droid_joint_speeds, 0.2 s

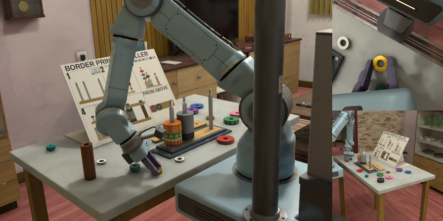R joints -22 44 17 125 -33 57 -2, 309 165 16, -44 -37 -82, -65 76 0, 32. Torso joints 499. Base. Camera -436 779 489, 71 -64 -30, -68 -73 -5

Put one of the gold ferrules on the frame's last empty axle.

[0.00, 0.00, 0.00, 0.00, 0.00, 0.00, 0.00, 0.60, 0.000, 0.000, 0.000, 0.00]
